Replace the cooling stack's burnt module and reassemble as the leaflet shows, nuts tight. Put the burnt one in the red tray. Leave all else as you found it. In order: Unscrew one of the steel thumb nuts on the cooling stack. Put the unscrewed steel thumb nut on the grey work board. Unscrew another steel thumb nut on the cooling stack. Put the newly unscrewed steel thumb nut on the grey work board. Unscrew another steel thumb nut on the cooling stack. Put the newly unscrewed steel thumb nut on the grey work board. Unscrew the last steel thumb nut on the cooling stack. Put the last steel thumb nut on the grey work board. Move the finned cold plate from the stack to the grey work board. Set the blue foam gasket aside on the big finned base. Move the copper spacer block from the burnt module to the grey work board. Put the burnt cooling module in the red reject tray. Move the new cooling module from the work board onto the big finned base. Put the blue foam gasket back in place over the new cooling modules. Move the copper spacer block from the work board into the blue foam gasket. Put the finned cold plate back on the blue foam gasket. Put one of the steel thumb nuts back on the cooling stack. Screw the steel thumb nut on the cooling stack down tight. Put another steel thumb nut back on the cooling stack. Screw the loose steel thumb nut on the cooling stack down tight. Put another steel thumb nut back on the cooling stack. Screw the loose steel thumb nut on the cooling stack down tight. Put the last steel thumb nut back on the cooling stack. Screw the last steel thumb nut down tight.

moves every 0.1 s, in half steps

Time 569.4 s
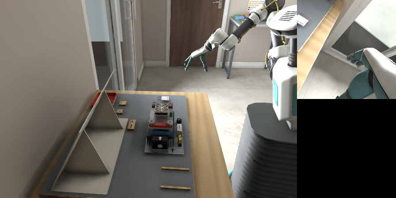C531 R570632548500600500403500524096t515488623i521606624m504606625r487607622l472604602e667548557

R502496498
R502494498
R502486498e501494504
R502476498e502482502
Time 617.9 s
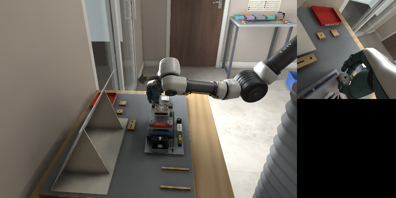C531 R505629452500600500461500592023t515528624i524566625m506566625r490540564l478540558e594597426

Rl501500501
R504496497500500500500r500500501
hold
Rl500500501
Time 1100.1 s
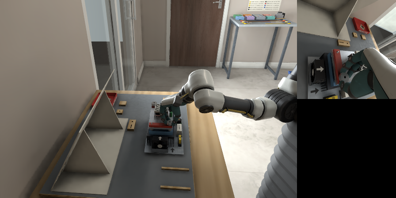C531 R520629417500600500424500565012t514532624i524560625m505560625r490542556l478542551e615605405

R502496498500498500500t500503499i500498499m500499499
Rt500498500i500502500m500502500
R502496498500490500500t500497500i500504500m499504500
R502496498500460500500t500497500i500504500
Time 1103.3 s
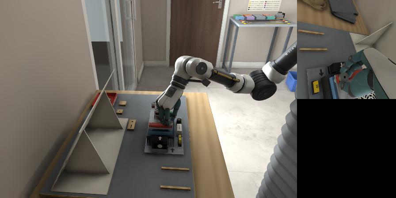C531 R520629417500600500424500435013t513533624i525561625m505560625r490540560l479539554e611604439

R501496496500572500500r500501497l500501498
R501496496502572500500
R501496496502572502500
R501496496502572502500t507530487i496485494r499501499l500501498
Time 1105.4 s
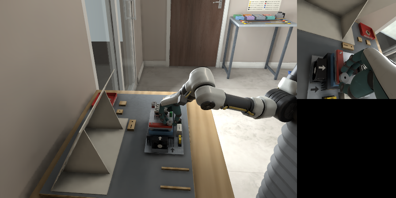C531 R520629416500600500413501549022t513528624i523566625m505564625r490542556l478542551e616606407

R502498502500408500500i500501500m500502500
R502496500500404502500t501499500r500499502l500499501
R502494500500402502500m501501500r500497503l501497503
R504496497500404500500t501500500r500498506l501498505
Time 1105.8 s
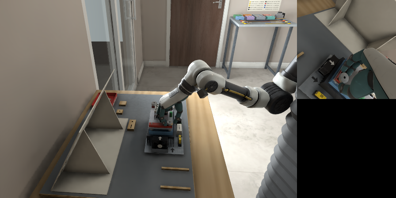C531 R520629417500600501402500482024t514527624i523566625m505565625r490540558l478540552e618608422

R502496498498404500500r500500504
R502496498498404500500r500500504l500500502
R502496500498402498500l500500502
R502496500498402498500r500499503
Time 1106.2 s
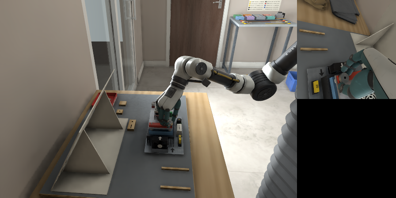C531 R520629417500600501436501423024t514527624i523566625m506566625r490540563l478540556e611604439

R502496500498402500500r500500502l500500502
R502496498498408500500r500500502l500500502
R502494498498442498500
Rr500500501l500500502
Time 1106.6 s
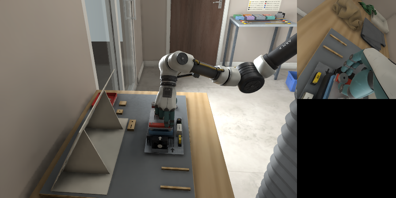C531 R519629417500600500483500401024t514527624i523566625m506566625r490540565l478539558e599596440

hold
Rt501501500l501500501
hold
hold
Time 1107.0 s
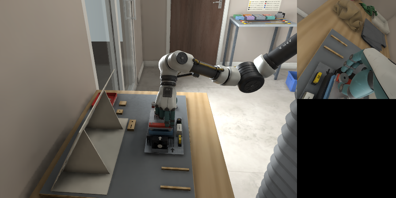C531 R520629417500600500483500402023t515528624i523566625m506566625r490540566l479540560e598595441

R502498498502502502500t500505500i500495500m500495500
R502498498502504502500
R502498498500504500500t500501500i500495500m500495500
R502496498500504500500i500495500
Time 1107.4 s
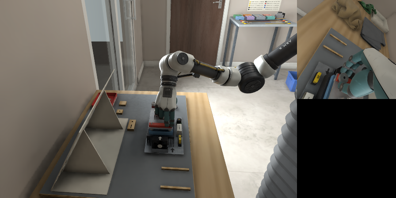C531 R520629417500600500480500402018t515528625i523561626m506562626r490540566l479540560e599596440

R502496500500504500500t500508498i500497499m500497498
R504498499500510500500t501521494i499493497m500492496r500501498l500500498
R502498500500532500500t503531488i498488495m499487494r500500497
R502496498500556500500t504532486i498486494m499485493l500500497
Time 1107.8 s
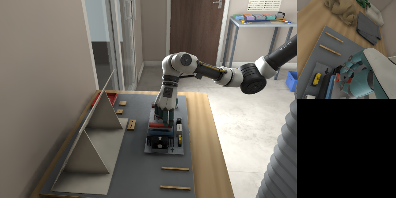C531 R520629417500600500465500406013t515532624i524560625m505560625r490540564l479540558e601597441

R504496497500568502500t504531487r500500497
R501496496500572502500r500500497l501500498
R501496496500572500500i496486495r500500497l501501498
R501496496500572500500r500500497l501501498
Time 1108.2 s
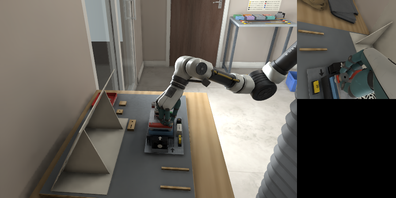C531 R520629417500600500423500436012t512533624i525560625m505560625r490540560l479540555e611604439

R500496498500572502500
R500496498502570502500t508530487r500501497l500500498
R500496498502572500500
R500496498502568500500t510530487l500500498
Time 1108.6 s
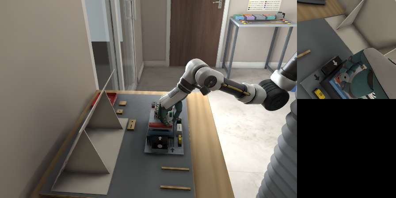C531 R520629417500600500403500475012t511533624i524559625m505560625r491541558l479540553e617608427

R500496498502554500500
R500496500502536500500t511530487i497486494r499501499l500501499
R502498500500498500500
hold
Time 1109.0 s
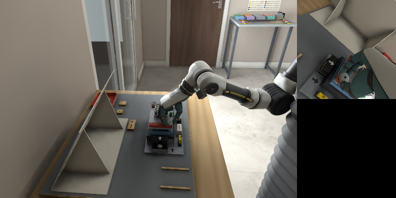C531 R520629417500600500400500495012t513533624i524559625m505560625r490542557l478541552e618609421

Rt511530487r500502499l500501499
hold
hold
R501496496t506527489m500488494
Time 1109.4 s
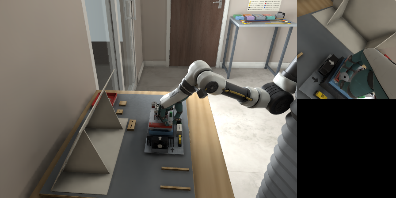C531 R520629417500600500400500494012t516533624i524560625m505559625r490543556l478542551e618609422

Rt502512496i498493498m500495498
Rt499500500i500501500m500501500
Rt499498500i500503500m500503500
Rt499496500i500504500m500505500
Rt500490500i500510500m501511500r500498503l501498502
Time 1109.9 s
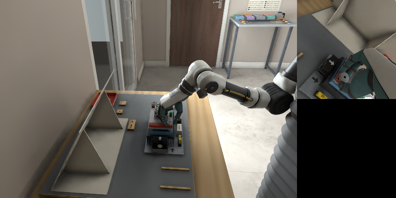C531 R520629417500600500400500494018t516530624i524563625m504563625r490543556l478542551e618609422

Rt500490500m501511500r500499503l500499503
Rt500494500i500506500m502507500r500498506l501498506
Rm501502500r500499503l500499504
Rt500501500i499500500m501499500r500497504
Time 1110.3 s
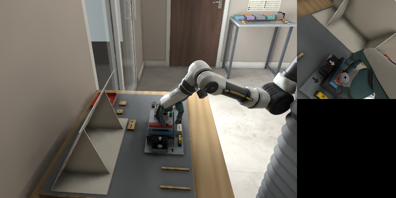C531 R520629417500600500400500494036t515521624i524572625m506573625r490541561l479540556e618609422

Rr500498503l500500502
Rr500499503
hold
Rr500501501l500500501
Rr500501501l500500501
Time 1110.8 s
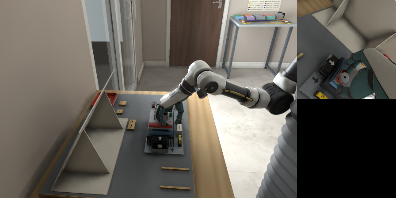C531 R520629417500600500400500494034t516522624i523572625m507572625r490539564l478540558e618609422

R502480498r500501501
R502460498r500500501
R501444506r500500501l501499501
R503438516500502500500
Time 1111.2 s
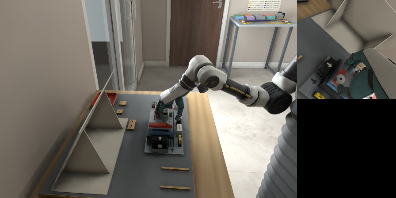C531 R520624417500600500400500494034t516522624i523572625m507572625r490540565l478540559e616608422

R504450538500504500500
R504470562500506500500
R507490586500508500500
R509496598500508500500
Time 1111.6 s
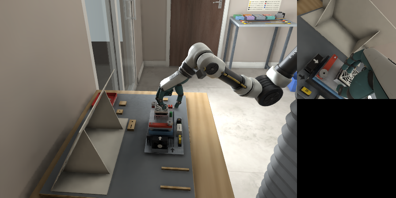C531 R520617429500600500400500498034t516522624i523572625m507572625r490540566l479539560e615606436

R509498604500508500500
R505498605500508500500
R494504601500508500500
R483508599502508500500
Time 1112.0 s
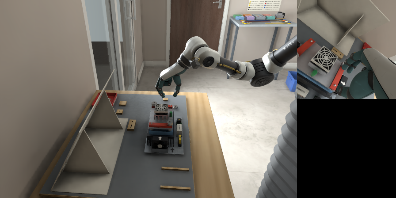C531 R521617451500600500400500504034t516522624i523572625m507572625r490540566l479539560e619598462

R473514597502506500500
R464516593500504500500
R457522592500504502500
R457526588500504502500
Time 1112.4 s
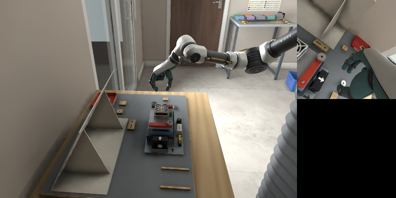C531 R513621472501600500400501508034t516522624i523572625m507572625r490540566l479539560e616590472

R462542577500504502500
R470562563
R482580540
R492588520
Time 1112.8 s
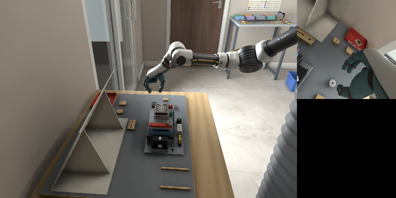C531 R506634486500600499400500510034t516522624i523572625m507572625r490540566l479539560e609588469

R501578504
R504558497
R504534497
R504512497502500500500
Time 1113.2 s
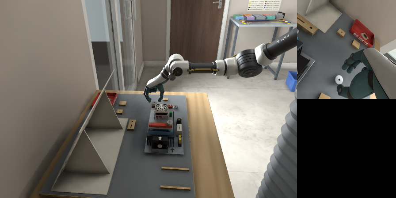C531 R506647487500600499400500509034t516522624i523572625m507572625r490540566l479539560e608591464

R502498498
hold
hold
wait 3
R501494496
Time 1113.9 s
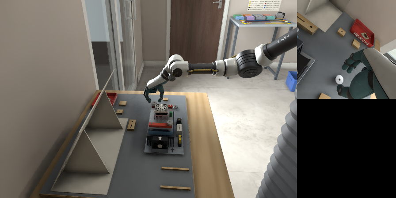C531 R506647487500600500400500510034t516522624i523572625m507572625r490540566l479539560e607591464

hold
hold
hold
R502518502
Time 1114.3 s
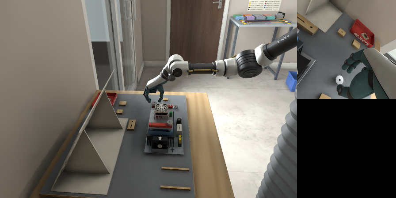C531 R506647487500600500400500510034t516522624i523572625m507572625r490540566l479539560e607591464

R501536504
R501540504
R501528504
R502514500500500502500
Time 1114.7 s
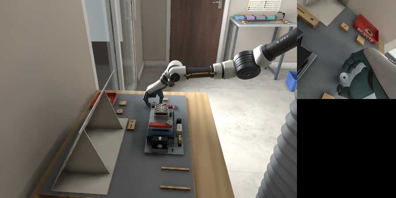C531 R506655488500600500400500510034t516522624i523572625m507572625r490540566l479539560e604591460

hold
hold
R502496500
hold
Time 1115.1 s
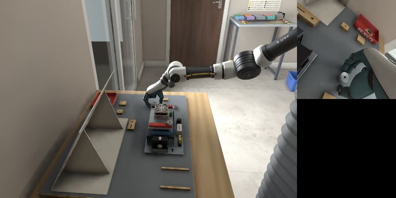C531 R506656488500600500400500509034t516522624i523572625m507572625r490540566l479539560e604591460

hold
R504496497t499505500i500495500m500495500
Rt499511500i500488500m500489500
Rt500511500m500489500
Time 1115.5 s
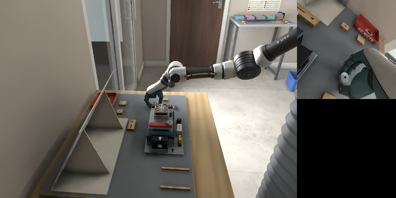C531 R506656488500600500400500510022t515528624i524564626m507565625r490540566l479539560e604591460

Rt500505499i500498499m500499499
Rt501509498i500498499m499498499r500500498l500500498
Rt501514495i499496498m499495497r500500497
Rt501513496i499494498l501500497
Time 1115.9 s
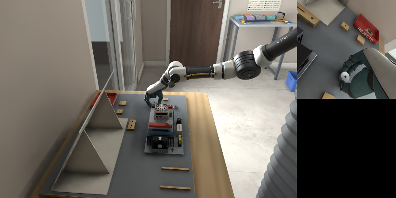C531 R506656488500600500400500510016t515532624i524563625m506564625r490540564l479539558e604591460

Ri499493498m500493498r500500497
Rr500500497l501501497
Rt500510497
Rr500500497l500500498
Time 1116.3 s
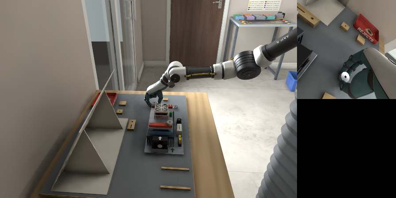C531 R506656488500600500400500510015t515532624i524562625m506563625r491540561l479540555e604591460

Rr500500497l500500498
hold
R502492500t501511497i499495499r499501498l500501498
R502478498
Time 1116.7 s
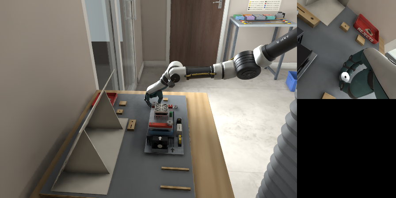C531 R506655488500600500400500510015t515532624i524562625m506563625r490540558l479540553e604591460

R502460498
R503432495500492500500m500493497r500501499l500501499
R503408493500484500500
R502390489500476500500
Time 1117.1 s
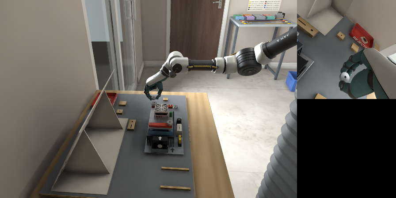C531 R506641487500600500400500502015t515532624i524562625m506563625r490541557l478541552e607589466

R502388481500470500500r500501499l500501499
R500394461500466500500
R502410436500466498500
R501434412500468498500r499502499
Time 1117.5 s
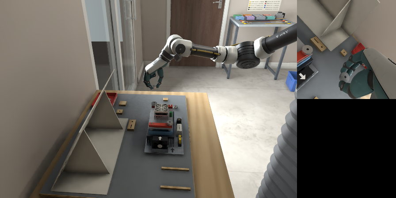C531 R506621478500600501402500479015t515532624i524562625m506563625r490542556l478542551e608584472

R502456396500470500500
R500474388498470500500
R498482388498470500500
R496488387500466500500
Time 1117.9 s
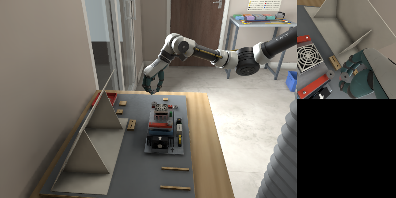C531 R505617455500600500409500458015t515532624i524562625m506563625r489543556l478542551e604588464

R493492385500464500500
R491494385500462498500
R492496387500462498500
R493496393500462500500
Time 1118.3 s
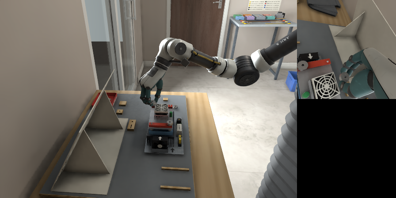C531 R503616432500600500424500435015t515532624i524562625m506563625r489543556l478542551e597591448

R493500405500464500500
R496514427498468500500
R499530453498474500500
R502540479500478500500
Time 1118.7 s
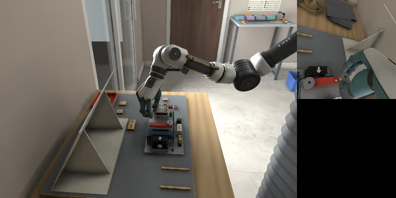C531 R502621418500600500440500420015t515532624i524562625m506563625r489543556l478542551e592591436

R501540494500484502500
R502526500500492502500
hold
hold
R504494497500500500500
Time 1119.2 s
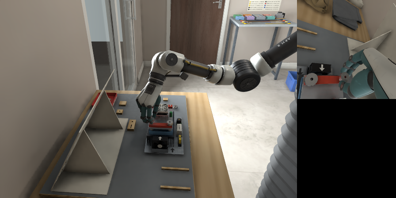C531 R502626418500600500444500417015t515532624i524562625m506563625r489543556l478542551e591591435

R502496498
R502502500
R502506500
R502506500
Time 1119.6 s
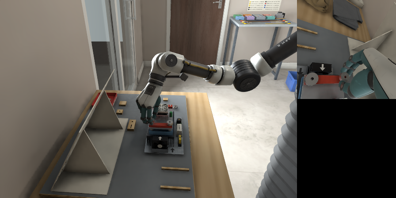C531 R502628418500600500444500417015t515532624i524562625m506563625r489543556l478542551e591591435

hold
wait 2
R504496499
R504500499
R504504499
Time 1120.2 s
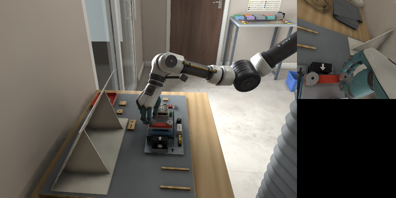C531 R502628419500600500444500417015t515532624i524561625m506563625r489543556l478542551e591591435

R502504500500498500500t500511497i499495498
R502502498
hold
R502496498
hold
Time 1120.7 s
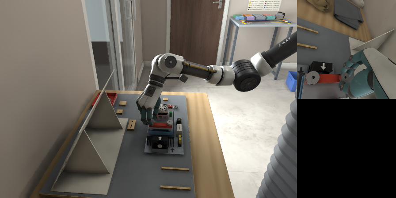C531 R502629419500600500445500416015t515531624i523561624m506562624r489543556l478542551e591591435

hold
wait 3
R502496498500508500500
R502498498500544500500
R504498497500584500500
